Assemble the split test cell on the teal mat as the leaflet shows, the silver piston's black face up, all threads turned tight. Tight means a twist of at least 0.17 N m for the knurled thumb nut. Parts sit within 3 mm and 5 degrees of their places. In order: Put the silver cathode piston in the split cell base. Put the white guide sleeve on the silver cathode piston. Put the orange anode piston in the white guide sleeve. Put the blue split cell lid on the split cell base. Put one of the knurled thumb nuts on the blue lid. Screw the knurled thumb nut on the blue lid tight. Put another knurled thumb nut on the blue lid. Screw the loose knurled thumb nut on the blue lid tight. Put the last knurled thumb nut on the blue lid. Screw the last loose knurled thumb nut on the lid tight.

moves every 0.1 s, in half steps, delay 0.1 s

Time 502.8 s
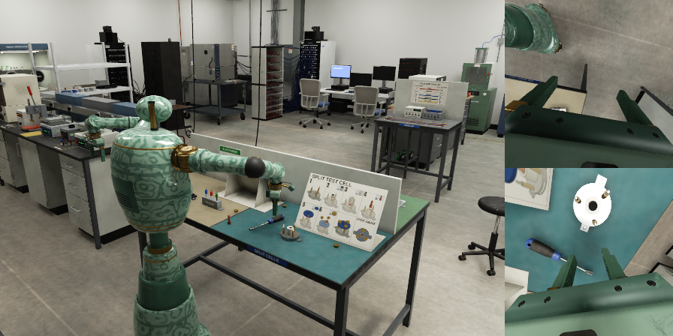C518 R525703693501600500490500401047e502623629 L269664794500600500423500564110e337616816

R402498544500490503500
R402500544501490501500
R402498544501490501500
R404498542501492501500
R403498541499492501500
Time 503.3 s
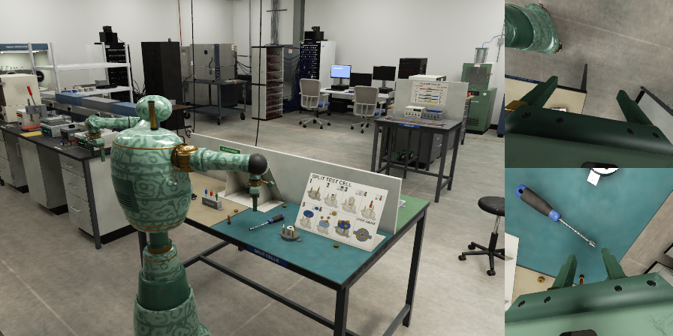C518 R499703705501600500498500400047e504622636 L269664794500600500423500564110e337616816

R402498544499490501500
R405498544501490501500
R404498542501490501500
R414508536501492501500e503508582
R433530527501494501500e498518574
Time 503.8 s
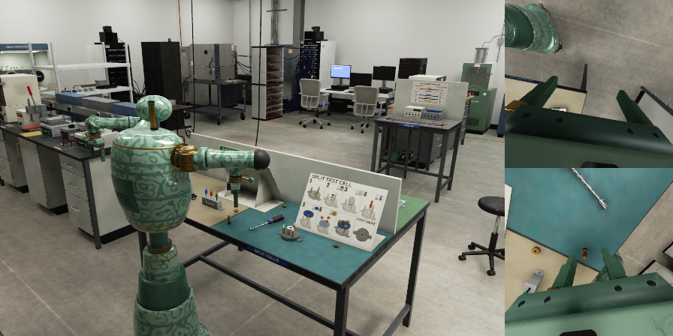C518 R474702716501600499507499400047e508622655 L269664794500600500423500564110e337616816

R459546517501496501500
R483546507
R497534500
hold
hold
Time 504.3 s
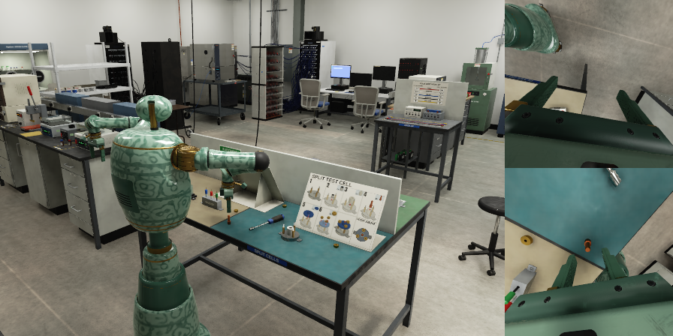C518 R467712719500600500509500400047e507628667 L269664794500600500423500564110e337616816

hold
hold
R500518503500500500483
R498536504
R497542503
R499536501
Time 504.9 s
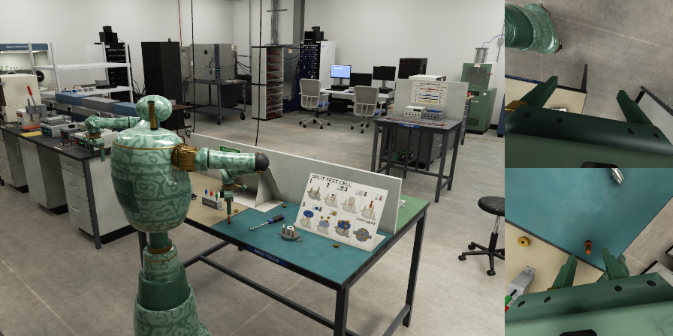C518 R467716720500600500509500400047e507630668 L269664794500600500423500564110e337616816

R500532500
R499530499
R499520499
hold
hold
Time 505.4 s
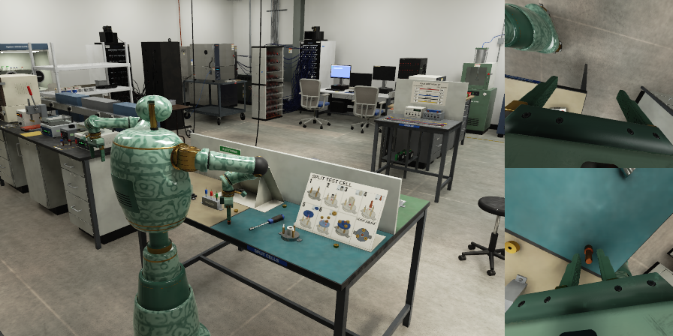C518 R466724720500600500509500400030e506635670 L269664794500600500423500564110e337616816

R500498500500500500476
hold
hold
hold
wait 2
R499474499
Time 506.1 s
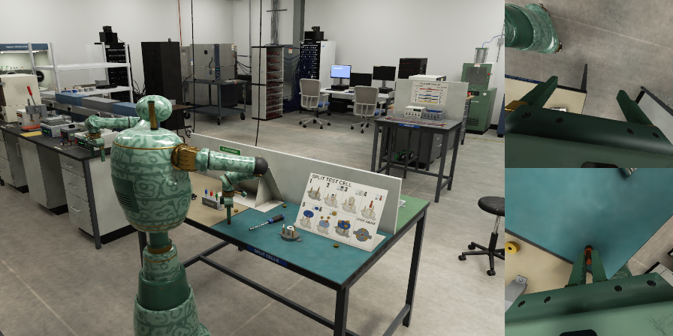C518 R467724720500600500509500400011e506635670 L269664794500600500423500564110e337616816

R500448500
R500420500
R501404499
R512396495
R526398487
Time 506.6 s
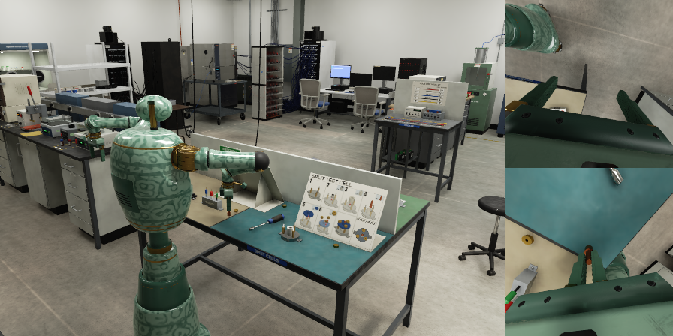C518 R467709720500600500509500400011e507627666 L269664794500600500423500564110e337616816

R554420476
R580446464
R596472455
R604488451
R606496451
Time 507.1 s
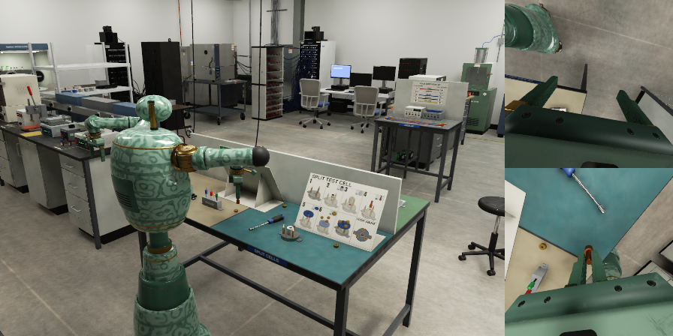C518 R482691713500600500509500400011e507617647 L269664794500600500423500564110e337616816

R606498451
R606498451
R605498453
R605498450
R607498449
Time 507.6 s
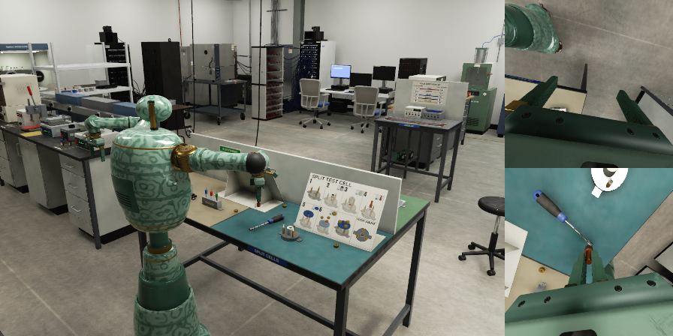C518 R509690701499600500509500400011e502619630 L269664794500600500423500564110e337616816

R606498451
R605500453
R605508453e505496506
R595520456e509496516
R569548469e510504523
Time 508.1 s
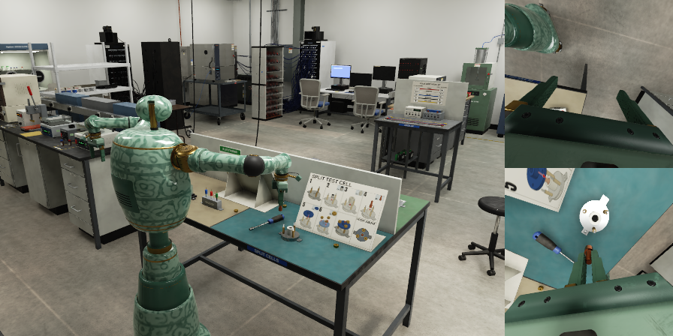C518 R536691688499600500509500400011e501620627 L269664794500600500423500564110e337616816

R538572480e509512522
R516568491
R506552495
R500528497
hold
